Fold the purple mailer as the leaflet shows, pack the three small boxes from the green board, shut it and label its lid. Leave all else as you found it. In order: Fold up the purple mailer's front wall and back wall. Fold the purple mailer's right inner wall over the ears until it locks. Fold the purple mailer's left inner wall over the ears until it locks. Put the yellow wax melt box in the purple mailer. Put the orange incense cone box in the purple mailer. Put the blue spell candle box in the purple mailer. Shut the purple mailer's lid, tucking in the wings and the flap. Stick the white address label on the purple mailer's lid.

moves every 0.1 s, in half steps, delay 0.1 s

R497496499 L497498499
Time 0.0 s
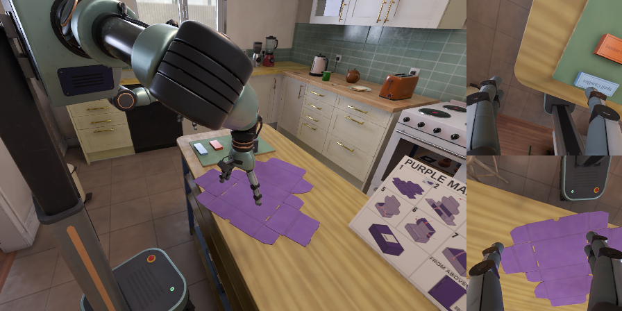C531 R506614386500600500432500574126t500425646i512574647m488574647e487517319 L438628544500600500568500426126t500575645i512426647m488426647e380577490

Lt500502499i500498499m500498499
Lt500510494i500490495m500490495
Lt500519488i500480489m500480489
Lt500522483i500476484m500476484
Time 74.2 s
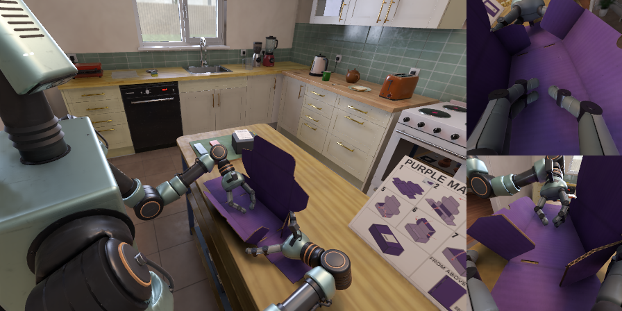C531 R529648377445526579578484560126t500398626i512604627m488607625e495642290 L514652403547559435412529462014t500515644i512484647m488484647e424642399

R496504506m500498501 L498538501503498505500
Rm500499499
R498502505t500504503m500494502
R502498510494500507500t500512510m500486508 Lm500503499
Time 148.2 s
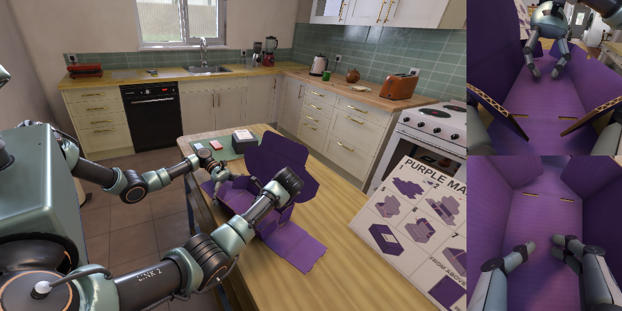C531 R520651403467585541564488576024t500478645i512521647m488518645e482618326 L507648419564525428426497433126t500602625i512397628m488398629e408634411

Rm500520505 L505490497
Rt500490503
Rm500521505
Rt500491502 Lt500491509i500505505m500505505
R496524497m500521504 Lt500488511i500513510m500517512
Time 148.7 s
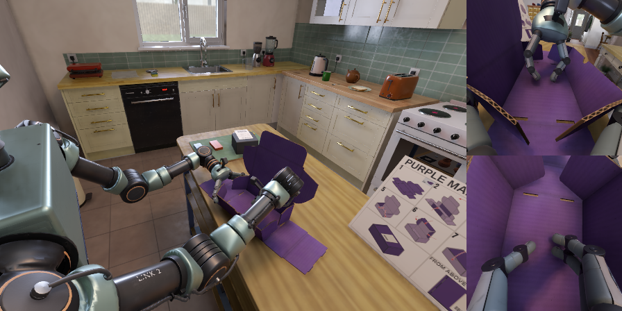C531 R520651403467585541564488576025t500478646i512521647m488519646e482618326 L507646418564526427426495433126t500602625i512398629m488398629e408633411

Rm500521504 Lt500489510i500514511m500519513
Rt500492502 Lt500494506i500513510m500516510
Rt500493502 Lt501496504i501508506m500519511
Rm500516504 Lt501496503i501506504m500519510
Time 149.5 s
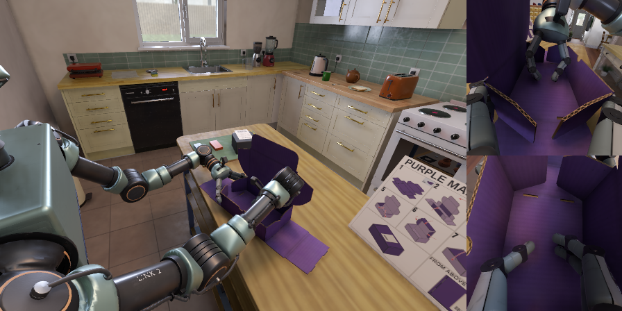C531 R520651403467585541564488576029t500476646i512521647m488524647e482618326 L507645419564526428426496433126t500593634i512412640m488419644e408633412

Rm500512503 Lm500496498
Rt500496501m500511503 Li500503501m500495497
L504502494498502501500i500506504m500498499
Rt500496501m500510503 Li500508505m500502502
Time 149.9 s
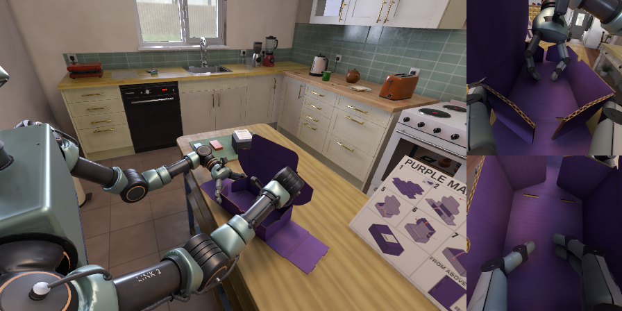C531 R520651403467585541564488576029t500477646i512521647m488525647e483618326 L507645419564526427426496433126t500593634i512412640m488414640e408633411

Rt500497501m500509503 L505502497m500507504
R498524505497504504500 L513502505500504500500
R502522510497508504500t500498501m500508503 L519502511500510500500
R505520515498512505500m500508503 L523502516500512500500m500504502
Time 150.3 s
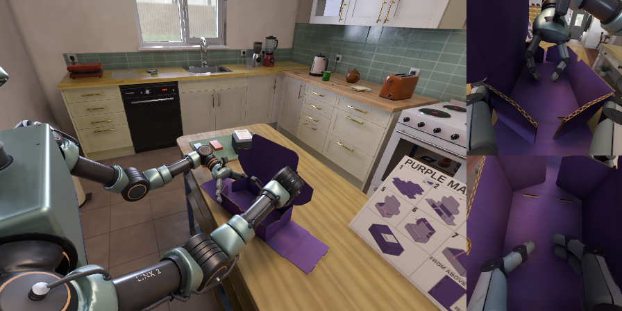C531 R520651403468585542565488575029t500476646i512521647m488524647e483618326 L508645420562526426424496435126t500593634i512414641m488417642e409632412

R505518515498512505500t500499501m500507503 L524502517499512503500t500497502m500502501
R504516513499512503500 L524502517501512502500i500505503
R504516513499510503500t500500501m500506502 L520500515500510500500
L512498506500506500500m500503501
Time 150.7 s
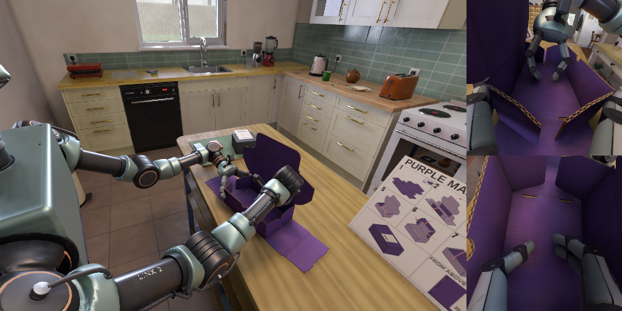C531 R523651406471585544571488569029t500476646i512521647m488524648e483617327 L512646424556526421419495441126t500593634i512416642m488418643e419622417

L504498500i500505503
R494516501497502504500m500504501
Rt500499500m500503501
Rt500499500m500502501
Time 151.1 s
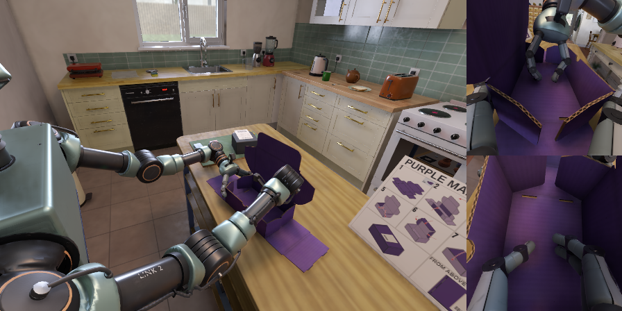C531 R523651407472585544572489568029t500477646i512521647m488525647e483616327 L513646425555525421419495442126t500593634i512415642m488420643e422617419

Rt500500499m500501501 Lt500499501
Lt500496504
Rt500501500m500500501
Ri500499500 Lt500495504
Rt500507499i500495499m500494499
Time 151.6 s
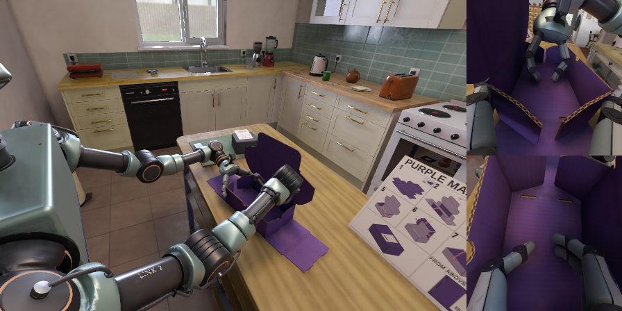C531 R523651408472585545572488568029t500476645i512521647m488524647e483616327 L513646425555525421419495442126t500593635i512415642m488420643e422617419

Rt500512496i500492497m500490497
Rt500512496i500492497m500488497
Rt500495501i500505501m500499501
Rt500491503
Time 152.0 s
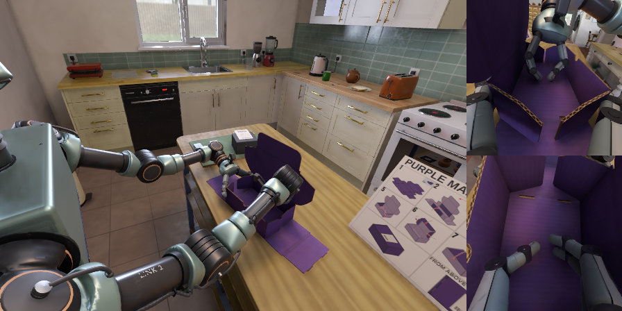C531 R523651408472585545572488568013t500487642i512514644m488520645e483616328 L513646425555525420418495443126t500592636i512416643m488420643e422617419

Ri500507502m500502503
hold
Rt500496501m500502503
Rt500496501
R494510496
R494494496t500497501m500503502
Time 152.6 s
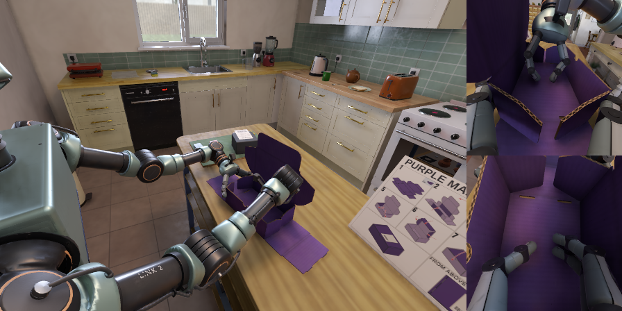C531 R523651408472585545572488568025t500479645i512521646m488520646e483616327 L513646425554526420418495443126t500592636i512416643m488420644e422617419

R497474493500498504500t500497501m500503502
R506448484505494502500t500500501
R518426469511490499500t500501500m500499500 Li500505502
R529424449518490505500m500498499 Li500503502
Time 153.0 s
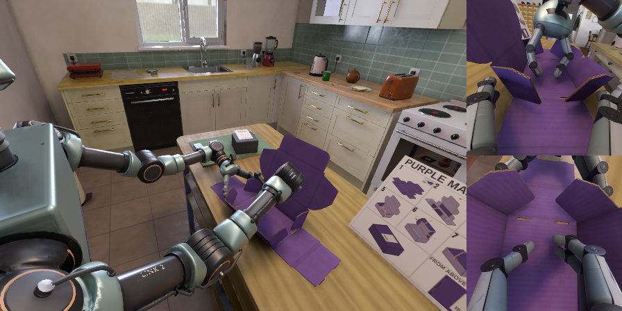C531 R524646406470584545571488569029t500476646i512521646m488523648e484616327 L513646425555526420418495442126t500589638i512419645m488420644e422617419

R538430431523492511500t500501499
R546446416528494518500
R551458412533496522500
R555476407534494526500 Li500501500
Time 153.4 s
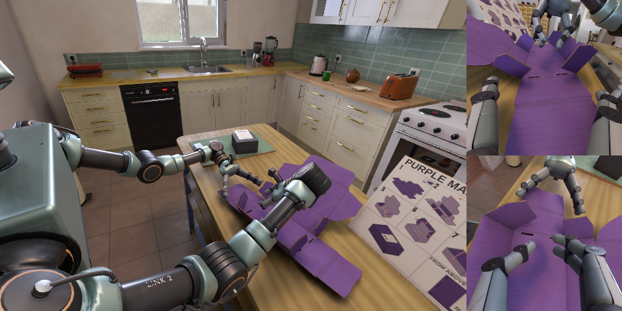C531 R531632394462574555568482571027t500478645i512521646m488521647e493617317 L513646425555526420418495442126t500588638i512422646m488420644e422617419

R555488407534494526500 L496498497
R533496440524496517500
R510496480
hold
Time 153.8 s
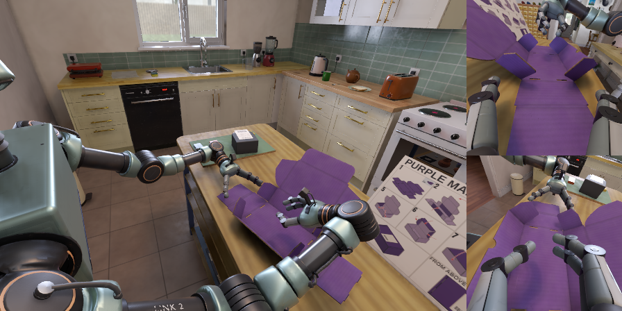C531 R542629377450554568569477569026t500478645i512521646m488521647e503617300 L513646424555526420418495442126t500588638i512423646m488420644e422617419

hold
hold
hold
R498500496
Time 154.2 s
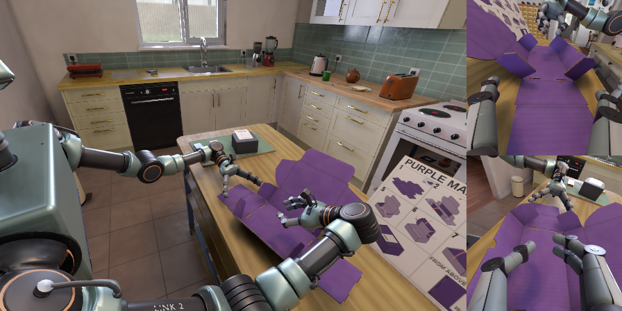C531 R541628378450553568569477569026t500478645i512521646m488521647e503617300 L513646425555526420418495442126t500588638i512423646m488420644e422617419

hold
hold
hold
R493524514482498484500 L488502503501500497500t500500499i500490492m500493495
R488550530461496470500 L478506510t500508492i500482486m500484489
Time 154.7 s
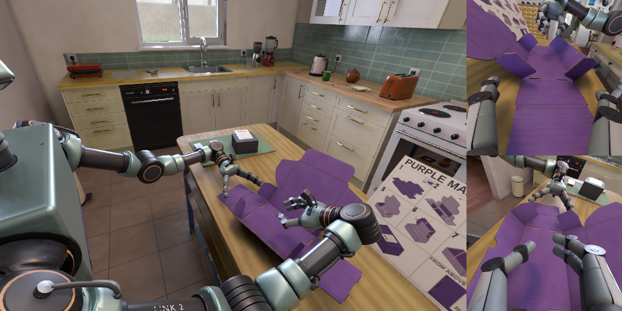C531 R541629377450553568569477569026t500478645i512521646m488521647e503617300 L513646425555526420418495442126t500588638i512423646m488420644e422617419

R483560539455496466500 L472510516503498496500t500514487i500476483m500478485
R483562535459498469500 L473508517502498495500m500484489
R488562521469498477500 L474508515502498495500m500491494
R495562509482498486500 L473508513502498495500i500497498
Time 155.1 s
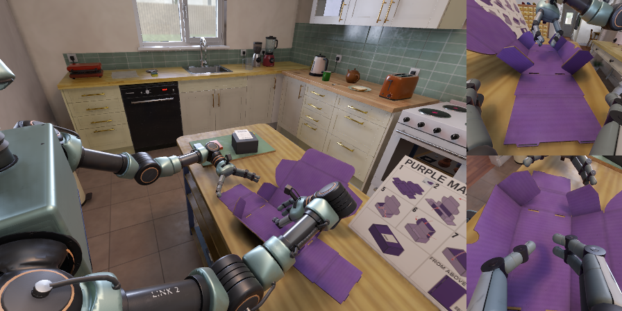C531 R539641384462579548563484576026t500478645i512521646m488521647e497616312 L509648428556525421419498442126t500600628i512400631m488401631e418620420

R498556501 L473510513502498495500
R499544498 L477508511
R499526498 L486504507501498497500
R498524496t500499501
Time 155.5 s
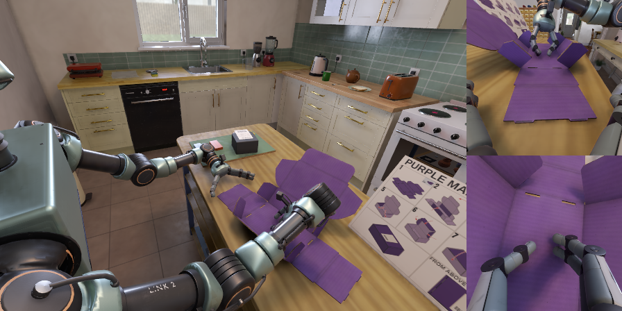C531 R539651385467585542561485578026t500478645i512521646m488521647e495616315 L504650431558524422420502441126t500602626i512397628m488397628e414622421

hold
Rt500498502m500498500
hold
Rt500497502
